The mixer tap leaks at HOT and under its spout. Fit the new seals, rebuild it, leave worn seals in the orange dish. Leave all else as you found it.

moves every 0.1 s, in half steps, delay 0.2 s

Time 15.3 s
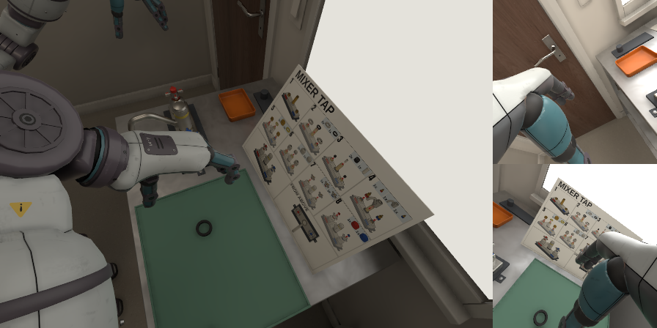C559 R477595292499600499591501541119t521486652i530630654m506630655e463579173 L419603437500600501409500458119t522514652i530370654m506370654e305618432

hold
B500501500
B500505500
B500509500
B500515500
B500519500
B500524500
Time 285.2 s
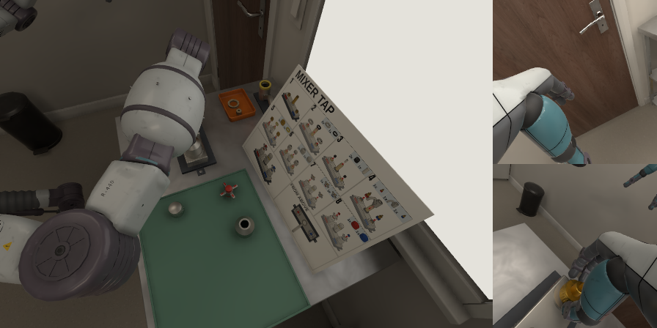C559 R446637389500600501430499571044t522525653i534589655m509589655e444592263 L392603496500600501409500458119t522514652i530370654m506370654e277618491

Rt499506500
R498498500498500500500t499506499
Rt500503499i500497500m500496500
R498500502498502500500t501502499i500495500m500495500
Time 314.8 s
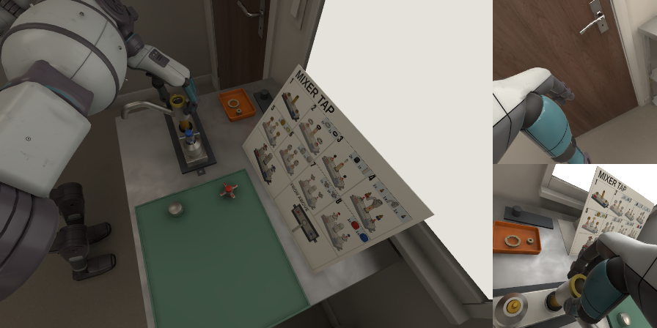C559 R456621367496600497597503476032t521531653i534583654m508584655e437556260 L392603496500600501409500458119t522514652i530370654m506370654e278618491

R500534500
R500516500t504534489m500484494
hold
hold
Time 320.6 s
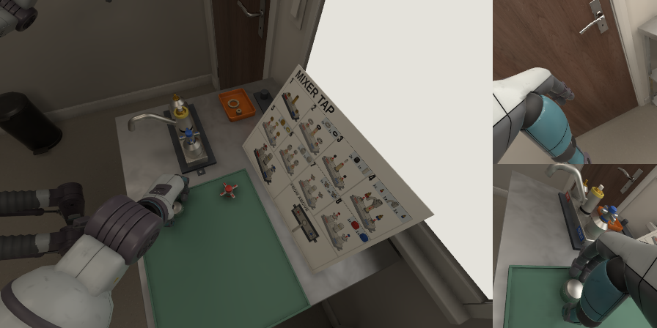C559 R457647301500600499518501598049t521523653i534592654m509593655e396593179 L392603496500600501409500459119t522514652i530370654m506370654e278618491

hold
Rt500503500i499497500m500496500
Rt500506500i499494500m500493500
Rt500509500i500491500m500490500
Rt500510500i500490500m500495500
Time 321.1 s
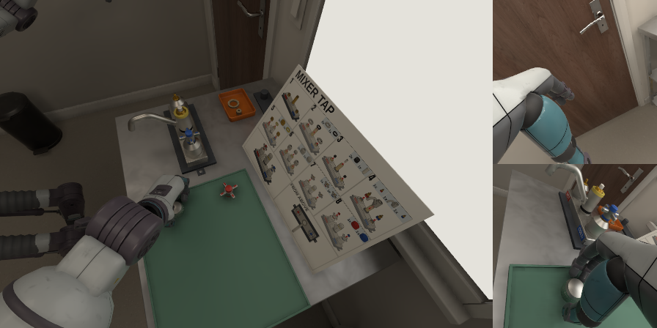C559 R457648301500600499518501598047t521524653i534591654m509592655e395593179 L392603496500600501409500458119t522514652i530370654m506370654e278618491

Rt500508500i500496500m500495499
Rt500502500i499500500m500497499
R500502500t501509498i499496499m500494498
Rt502517495i499492497m500490496
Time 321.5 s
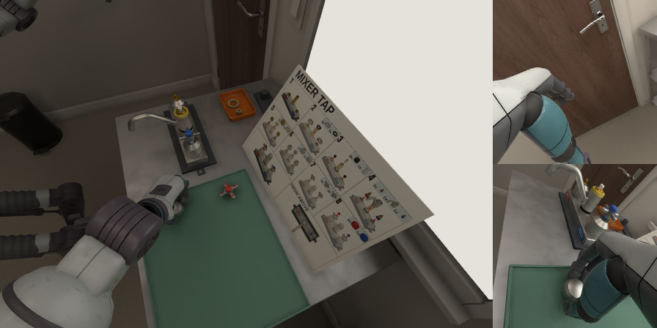C559 R457648301500600499518501598034t521530654i533585655m509584655e395593179 L392603496500600501409500458119t522514652i530370654m506370654e278618491

R500492500t502519494i499491497
R500476500t502521494i499489497m499488496
R499450506500498500500t502520495
R499430516500496500500
R499414535500486500500
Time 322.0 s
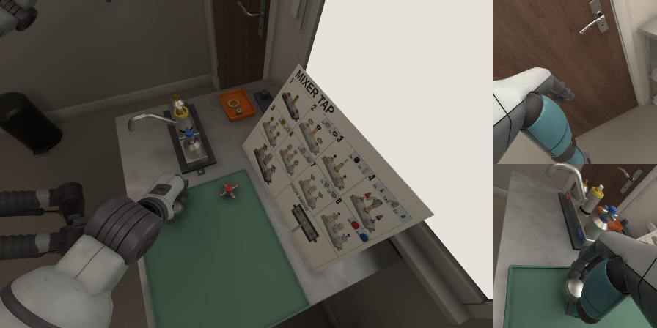C559 R457645301500600499518501598031t522532653i534583654m509583654e396592180 L392603496500600501409500458119t522514652i530370654m506370654e278618491

R499412557500474500500
R500416579500464500500e573460565 Le500500500
R500420591500460502500
R501428599500458500500
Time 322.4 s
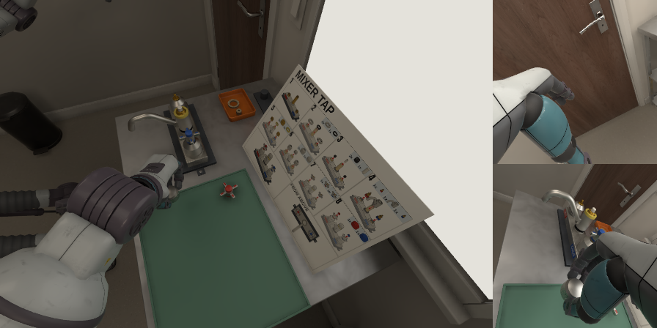C559 R456630307501600500509500600030t522532653i534583654m508582654e402589184 L392603496500600501409500458119t522514652i530370654m506370654e278618491

R500438605500458500500
R499452611500460500500e580464611
R498462616500460502500e575466618
R498470618500460500500e570474625
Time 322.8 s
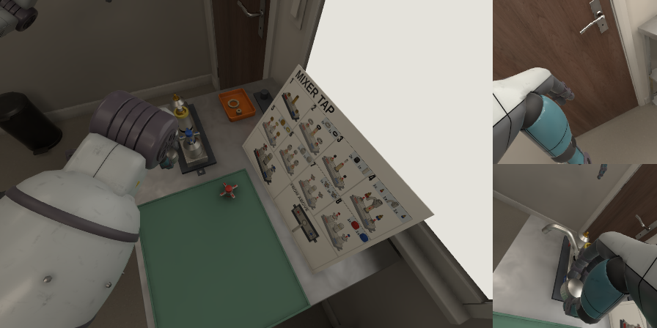C559 R457616327501600500480500598030t522532653i534583654m508582654e418581202 L392603496500600501409500458119t522514652i530370654m506370654e278618491

R498478618500460500500e562480626
R499486608500464500500e551484620
R500492589500470500500
R500504565500478500500
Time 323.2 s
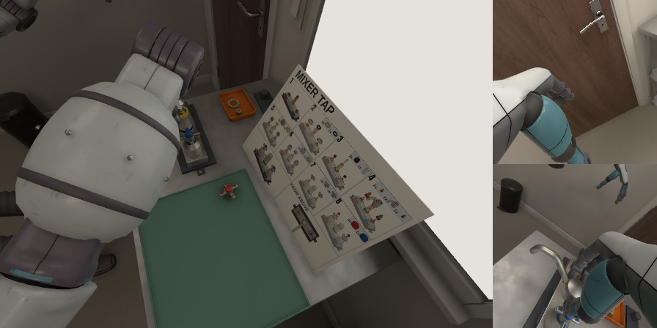C559 R456609353500600500450500587030t522532653i534583654m508582654e435575233 L392603496500600501409500458119t522514652i530370654m506370654e278618491

R500514540502486498500
R499524522t500521495m500490497
R500528510500498500500
R501522504
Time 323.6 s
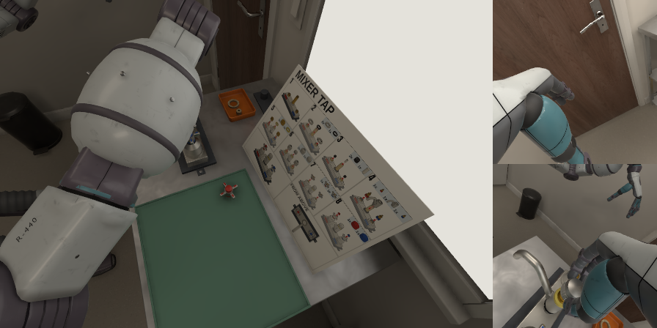C559 R456610365500600500438500579030t522532653i534583654m508582654e439576245 L392604496500600501409500458119t522514652i530370654m506370654e278618491

R500512502
hold
hold
hold
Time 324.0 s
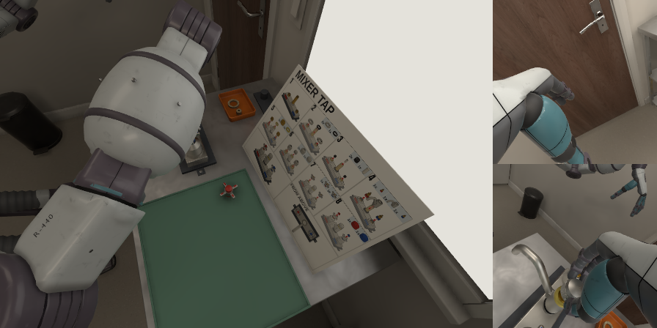C559 R456614366499600500438500578030t521532653i534583654m508583655e440578245 L392603496500600501409500459119t522514652i530370654m506370654e278618491

hold
R500502500502500498500e499492496
R498506500
R498508500
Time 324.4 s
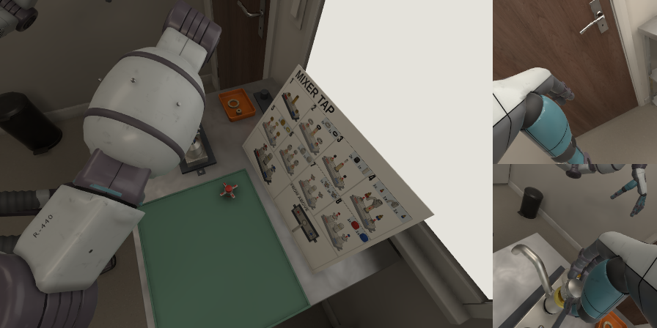C559 R456614366500600500438500578030t521532653i534583654m508583655e440578245 L392603496500600501409500458119t522514652i530370654m506370654e278618491

R500510500
R502510500
R500510500
R500510500
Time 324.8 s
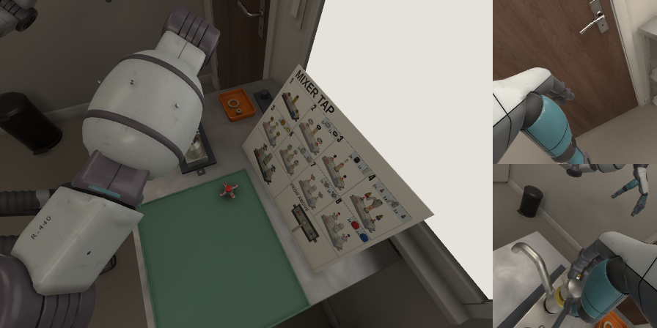C559 R456616367501600501438500578030t521532653i534583654m508583655e439578244 L392603496500600501409500458119t522514652i530370654m506370654e278618491

R500510500
R500510500
R500508500
hold
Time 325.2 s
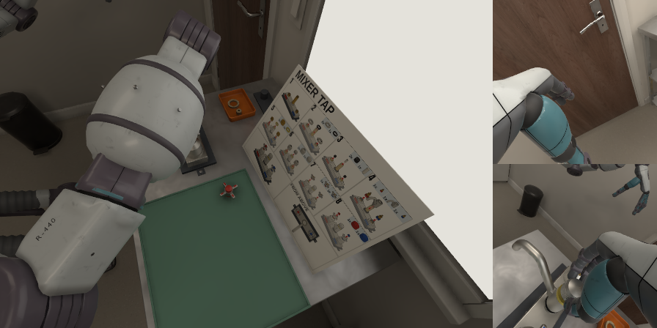C559 R456618367501600501438500578030t521532653i534583654m508583655e439579244 L392603496500600501409500458119t522514652i530370654m506370654e278618491

hold
R500500500500508500500
R500500498500522500500t502520495
R500500498500550500500e481482454
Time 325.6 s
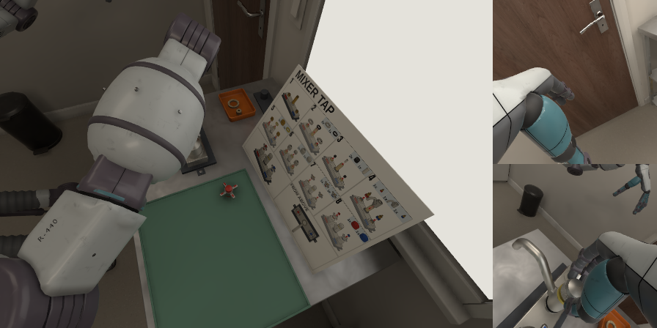C559 R456619367500600501439500579030t521532653i534583654m508582655e439579244 L392603496500600501409500458119t522514652i530370654m506370654e278618491

R500500498500574500500
R498500498500586500500e470460438
R498500498502584500500
R498500498502580500500e473456460
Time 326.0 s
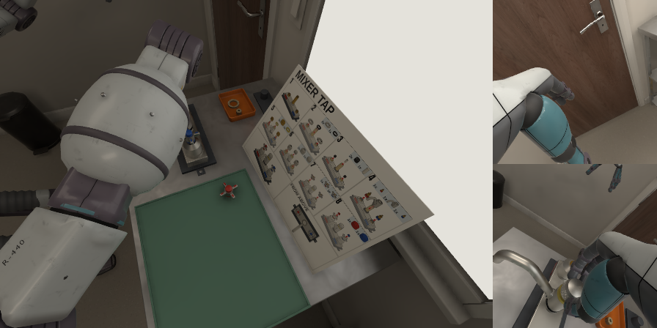C559 R456619366501600499472501596030t521532653i534583654m508583655e437576237 L392603496500600501409500458119t522514652i530370654m506370654e277618491

R498500498502578500500
R498500498502576500500
R498500498502576500500e494480499
R496500499500578500500e510514515
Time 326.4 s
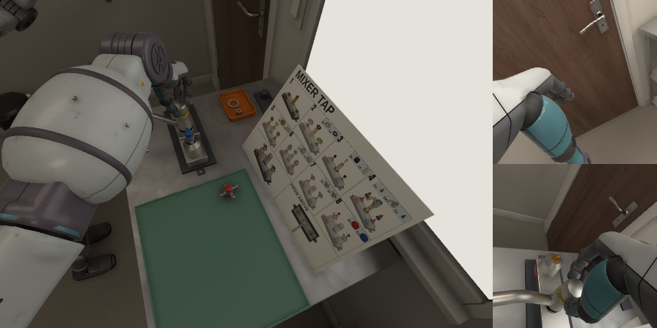C559 R456619366500600499534501594030t520532653i534583654m508583655e431566229 L392603496500600501409500458119t522514652i530370654m506370654e278618491

R496500499500584500500e523536531
R498500500500588498500e526524553
R496500501500596498500
R496500501498602500500
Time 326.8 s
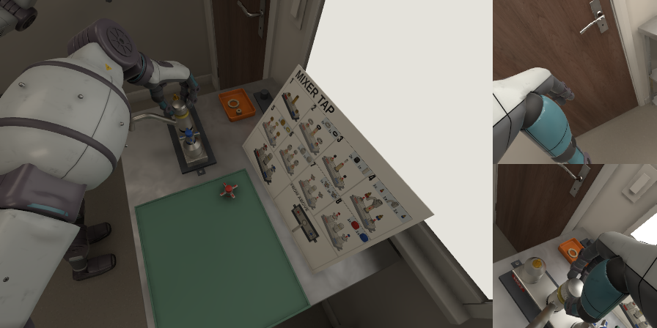C559 R456619366499600500580500560030t521533653i534584654m508583655e434570234 L392603496500600501409500458119t522514652i530370654m506370654e278618491

R496500501498608500500t503520495i497488497e521458606
R496500501496614501500
R496500503496618501500e506436629
R496502503496618501500e490414629
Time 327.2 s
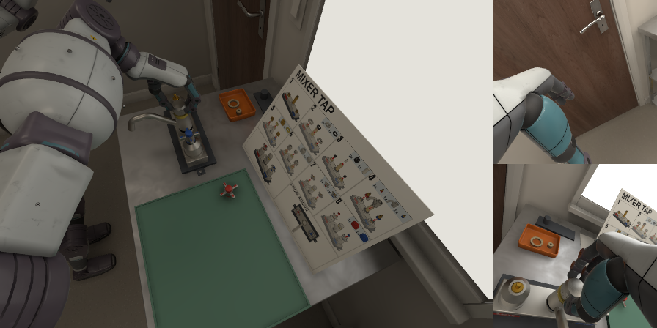C559 R456619366499600501600501490030t522533653i534584654m508583655e438564253 L392603496500600501409500458119t522514652i530370654m506370654e278618491

R496500503496618501500e475402623
R496500501494618501500e466404617
R498500500496618501500e464422607
R498500500496618503500e466440592
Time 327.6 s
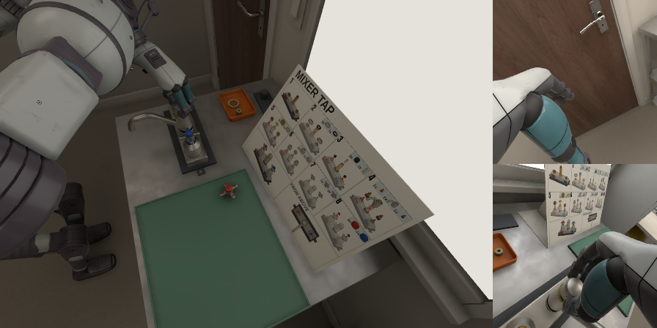C559 R455619367499600501561502420030t523532653i533584654m508582654e435546276 L392604496500600501409500458119t522514652i530370654m506370654e278618491

R498500500498588502500t499520494m501491497
R498500500498544502500
hold
hold
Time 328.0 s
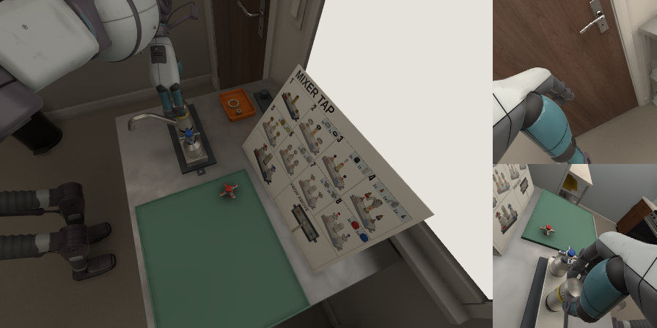C559 R455619367500600500504500400030t523532653i533584654m509582654e430539288 L392604496500600501409500459119t522514652i530370654m506370654e278618491

hold
R498498500500500500500
hold
hold
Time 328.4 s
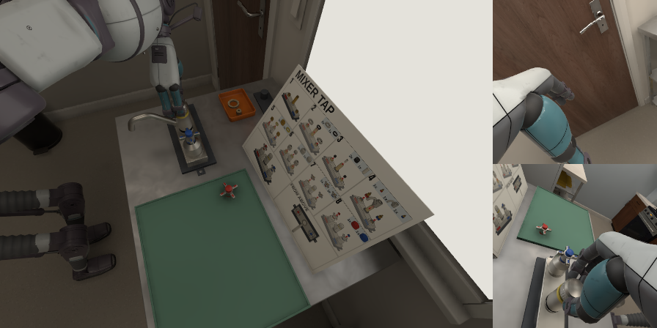C559 R455619367499600500503500400031t523531653i533583654m509582654e430539288 L392603496500600501409500459119t522514652i530370654m506370654e278618491

hold
R500498500500500500500
hold
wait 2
R498500500500496500500t499519495i499490498m500492498e494490501
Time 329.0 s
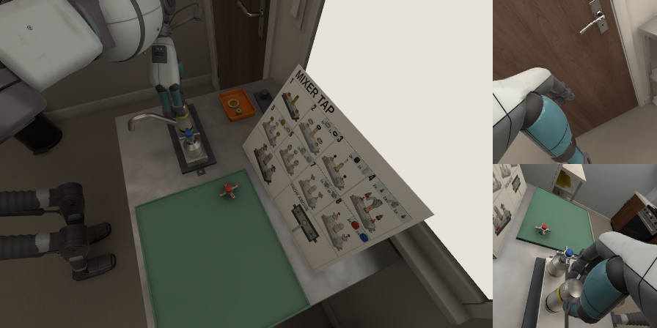C559 R456619367499600500503500400031t522531653i533583654m509582654e431540289 L392603496500600501409500458119t522514652i530370654m506370654e278618491

R498500498500494500500t499509498i499496499m500496499e490482502
R498500498500490500500t501500500i499500500m500500499
R498500498500480500500t500499500i499501500m500501500
R500500498500444500500m500501500
R500500500500406500500t499500500i500501500m500501500e496486448
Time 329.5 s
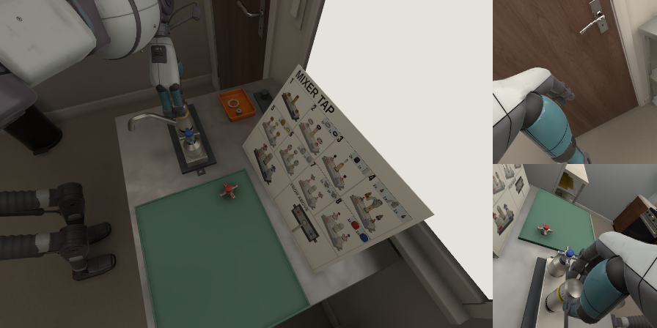C559 R455619367500600500507500400032t523530653i534584655m509582655e429537289 L392603496500600501409500459119t522514652i530370654m506370654e278618491

R500500500500384498500t499499500i500501500m500502500
R498498500502380498500t500496500i500503500m500504500
R498500498502380500500t500497500i500503500m500504500e520546381
R500500498502380500500i500502499e534590365
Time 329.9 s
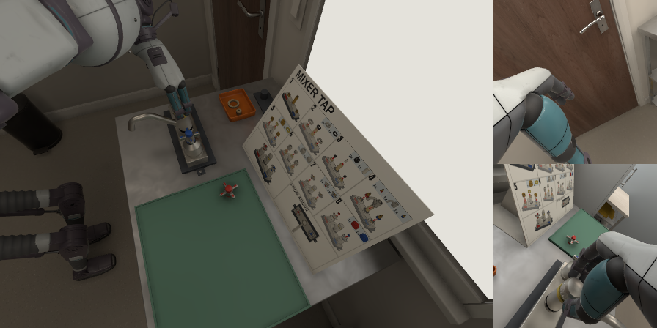C559 R455619367499600499558500419036t522529653i533586655m509585655e429536280 L392603496500600501409500459119t522514652i530370654m506370654e278618491

R502502498502380500500e535620359
R504500497504382497500m500499500
R502500498504388497500i500499501
R500496498504394499500t500501500m500500499
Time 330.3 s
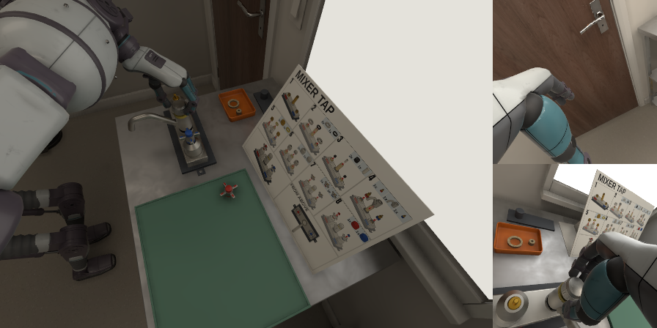C559 R455619367499600498599501489042t522526653i533589654m509589655e434549256 L392603496500600501409500459119t522514652i530370654m506370654e277618491

R500498498502400502500i500499500m500501500e486554411
R504500497504408501500
R504500499504414501500e492544451
R504500499504418501500
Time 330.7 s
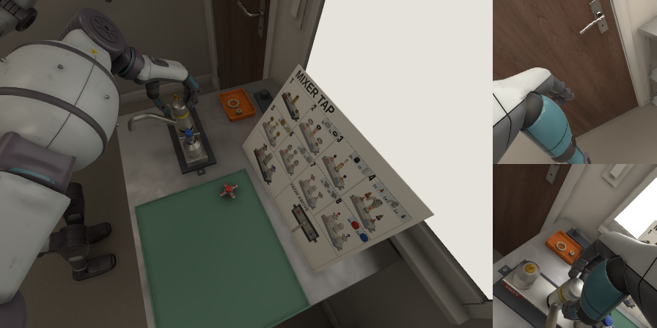C559 R455619366500600497580501560042t522527653i533589655m509589654e433563235 L392603496500600501409500458119t522514652i530370654m506370654e278618491

R502498500502420502500t499500500
R502502500502420502500e508538499
R504500499502420502500
R504500499500420502500
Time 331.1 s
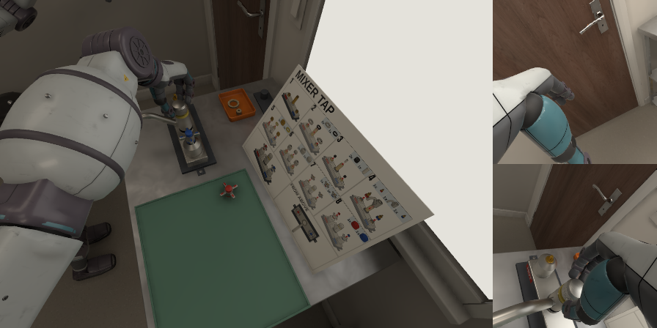C559 R455619366501600499534501594041t522527653i533588654m509589655e432571229 L392603496500600501409500458119t522514652i530370654m506370654e277618491

R502500500500418502500e526538547
R500502502498410502500
R502502502498402502500e531528580
R501502504498424502500
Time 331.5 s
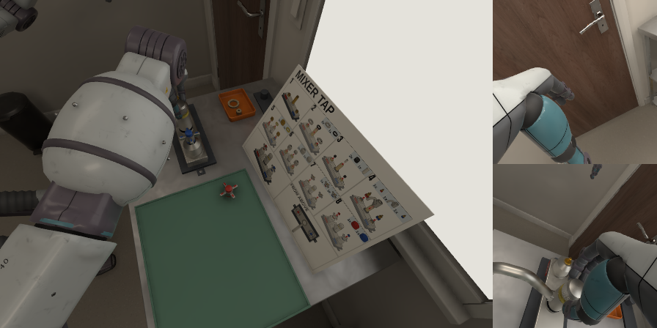C559 R455619366501600500478500597041t521527653i533588654m509589655e436578234 L392603496500600501409500458119t522514652i530370654m506370654e278618491

hold
R500500500498492500500
R499498496
hold
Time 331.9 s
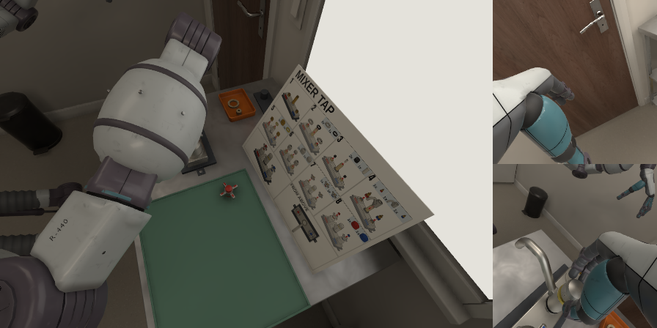C559 R456619367501600501434500575041t521527653i533588654m509589655e440582246 L392604496500600501409500458119t522514652i530370654m506370654e278618491

Rt500502500i500499501m500497500
R500502502500502500500t500505500i500495501m500494500
R500500500500504500500i500495500
R500500500500510500500t500499500i500493500m500494500
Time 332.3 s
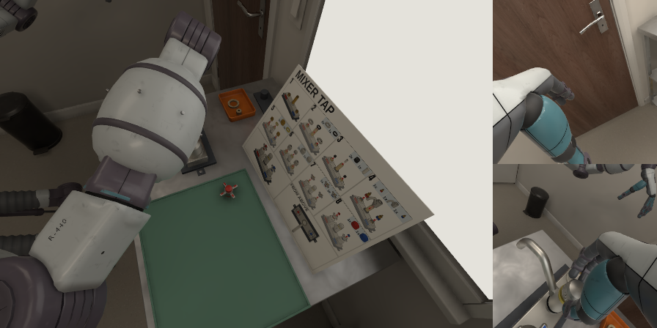C559 R456619366501600500434500575040t521527653i533588655m509588655e440582246 L392603496500600501409500459119t522514652i530370654m506370654e278618491

R500500500500524502500t500502499i500498499m500498499
R502500500500554502500t501511498i500495499m500495498e485488454
R502500498500580500500t502520496i499493498m500492497
R500498498502590500500t502522494i499491497m499490496e469460430
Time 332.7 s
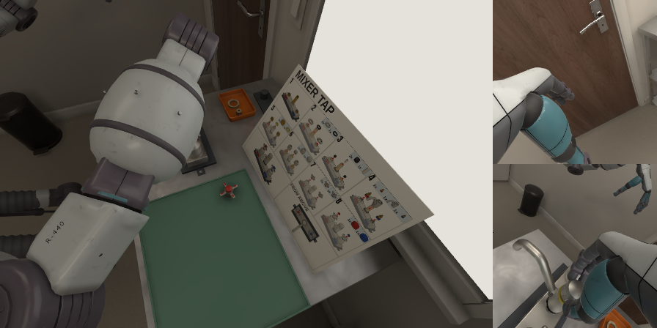C559 R455619367500600500444500583034t521529653i533583655m509584655e439581241 L392603496500600501409500458119t522514652i530370654m506370654e278618491

R498498498504586499500t502520495i499490497
R498498498504582499500t502521495i499488497m499489496
R498498500502580500500
R498498500502580498500t503520495i498488497m500488496e483456484
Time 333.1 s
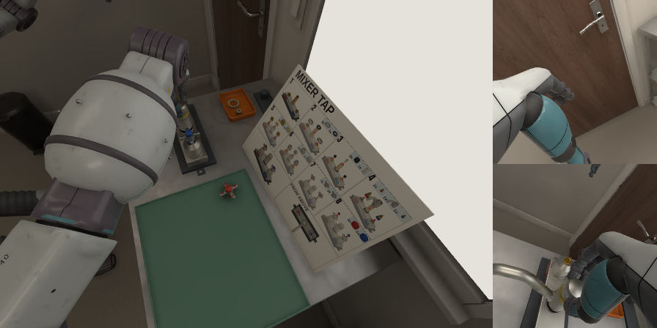C559 R456619366500600499493501600031t521532653i534583654m509584655e435575232 L392603496500600501409500459119t522514652i530370654m506370654e278618491

R500498498500580498500e492466499
R498498498500584498500e509504517
R500498500500588500500e522526537
R500498500502592500500
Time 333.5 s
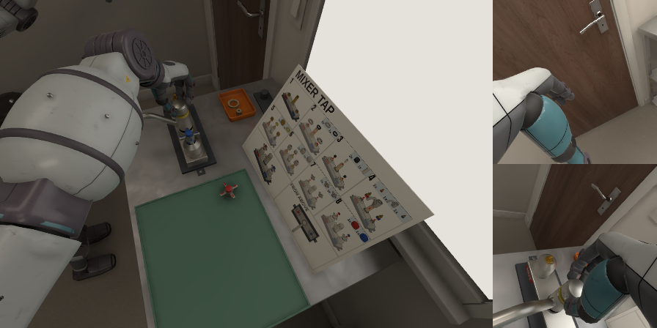C559 R456619366500600499547501588030t521532653i534583655m509584655e432568229 L392603496500600501409500458119t522514652i530370654m506370654e278618491

R498498500500598498500
R498498500498606498500
R498500500498612498500e520456614
R498500500498616500500e514448625
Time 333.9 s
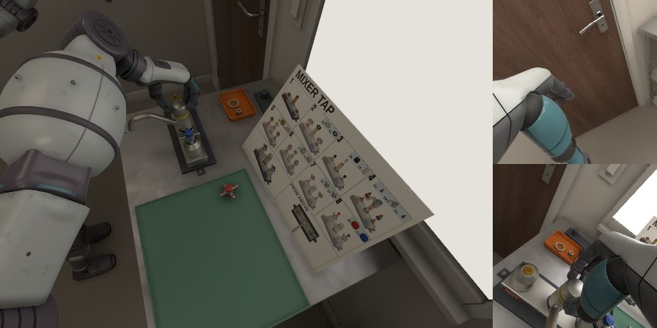C559 R456619367499600501594501534030t522532653i534583655m509583655e437568243 L392603496500600501409500458119t522514652i530370654m506370654e278618491

R498500500496618501500e500424628
R498500500496620501500e486410628
R498500500494620501500e471398622
R498500500496618501500e463406613
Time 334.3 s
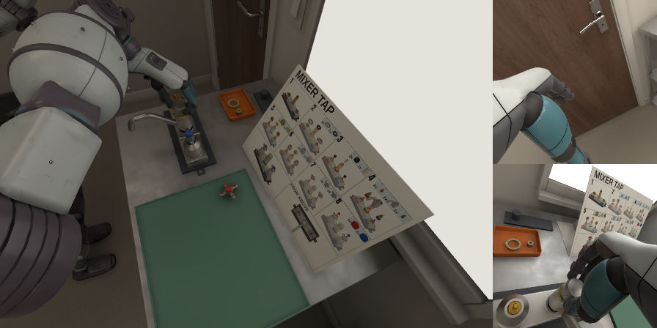C559 R456619367499600502590502455030t522532653i534583655m509583654e438555266 L392603496500600501409500458119t522514652i530370654m506370654e278618491

R498498498496618501500e460418604
R498498498496608501500e467444584
R500498500498568500500e479470550
R500498500498526502500
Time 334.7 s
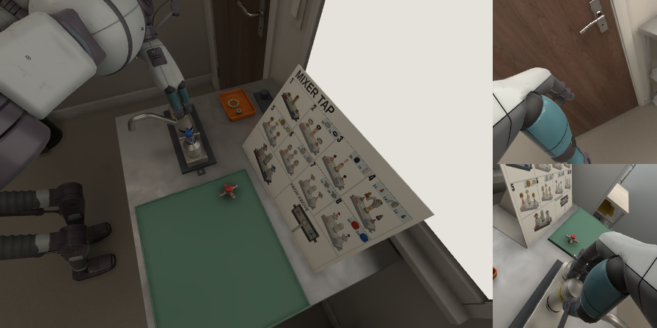C559 R456619367500600501537501407030t523532653i534583655m509582654e432541282 L392603496500600501409500458119t522514652i530370654m506370654e278618491

hold
Rt500515497i498492498m500493498
Rt500516496i498491498
R498498498500498500500t500508498i499496499m500496499
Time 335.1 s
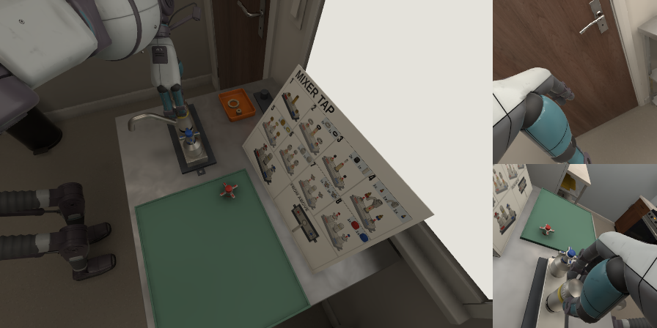C559 R456619367499600500508500400030t523532653i534582655m509582654e430538289 L392603496500600501409500458119t522514652i530370654m506370654e278618491

R498498498500496500500t500501500i501500500m500499500
R498498498500492500500t500499500m500500499
R498500500500488500500i500501500m500501500
R500500500500460500500
R500500500500420500500t500499500i499502500m500502500e495484458
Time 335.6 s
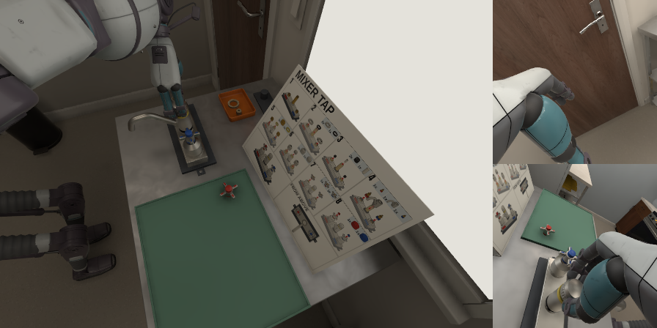C559 R456619366499600500511500401034t523529654i535584655m509583655e430538288 L392603496500600501409500458119t522514652i530370654m506370654e278618491

R500498500502392498500t500496500i500504500m500505500
R498498498502382498500m500505499
R498500498502380498500t500498500m500502500e513530387
R500500500502380500500t499500500m500501500e528576370
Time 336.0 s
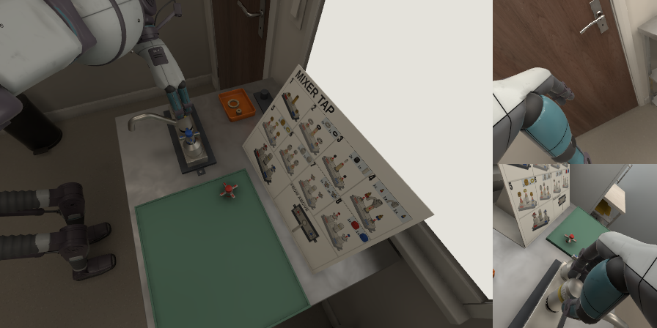C559 R456619367499600500562500422040t523527654i534587655m509587655e429536276 L392603496500600501409500459119t522514652i530370654m506370654e278618491

R502500498502382500500t499501500e533610361
R503500495502382498500i499500500
R501500496504386497500t499501500
R498496498504392499500e487554389
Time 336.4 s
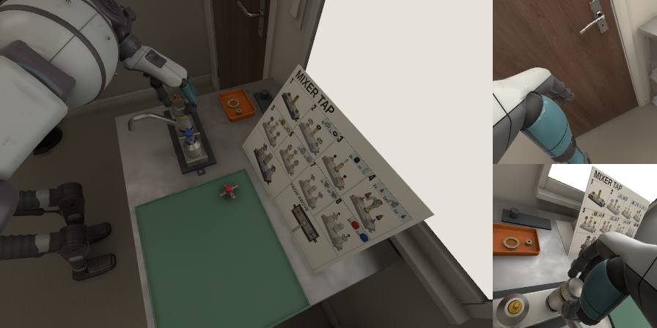C559 R456619367499600498600501493042t522526653i534589655m509589655e434552251 L392603496500600501409500459119t522514652i530370654m506370654e278618491

R498498498504400499500
R502498500504408499500
R504502497504416501500e491546445
R504498499502418502500
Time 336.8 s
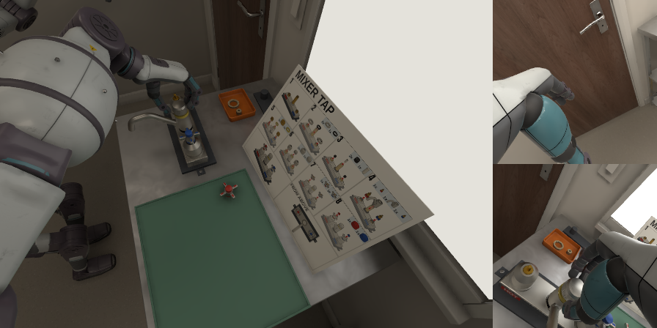C559 R455619367501600498583501555042t522527653i533589655m509589655e432560237 L392603496500600501409500459119t522514652i530370654m506370654e278618491

R502498500502420502500
R502498500502420502500e507540493
R502502500502422502500
R504500499502420502500
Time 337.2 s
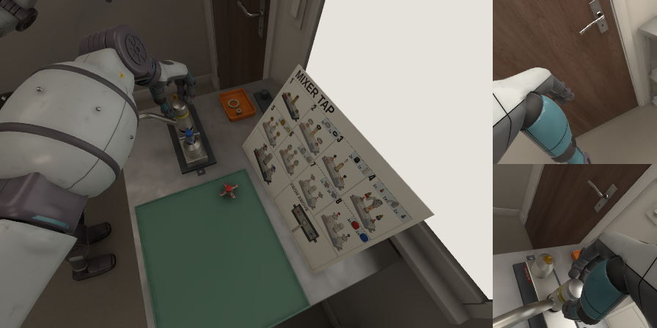C559 R455619366501600498539501592042t522527653i533589655m509589655e432568229 L392603496500600501409500459119t522514652i530370654m506370654e278618491

R502502500500418502500e524544539
R502500500500414502500
R500500502498408500500e529528570
R500502502498410500500
